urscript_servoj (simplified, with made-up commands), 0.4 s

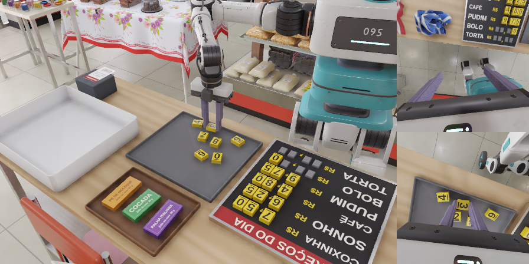R joints 83 98 -92 126 85 -82 -147, 300 -429 882, 0 0 -100, 9 100 0, 35. L joints 130 45 -82 122 -45 103 -95, 266 158 1159, 0 0 -100, 0 -100 0, 128. Torso joints 357. Base. Camera 1171 -112 1573, -73 -31 -61, -36 93 -5
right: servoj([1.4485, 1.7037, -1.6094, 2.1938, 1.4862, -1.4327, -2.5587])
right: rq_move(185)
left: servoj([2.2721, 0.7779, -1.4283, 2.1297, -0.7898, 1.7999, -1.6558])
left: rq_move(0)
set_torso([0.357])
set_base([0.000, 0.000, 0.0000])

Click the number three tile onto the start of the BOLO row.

right: servoj([1.4811, 1.6462, -1.5387, 2.2221, 1.5393, -1.5269, -2.3674])
right: rq_move(206)
left: servoj([2.2712, 0.7782, -1.4287, 2.1290, -0.7907, 1.8001, -1.6570])
set_base([0.000, 0.000, 0.0002])
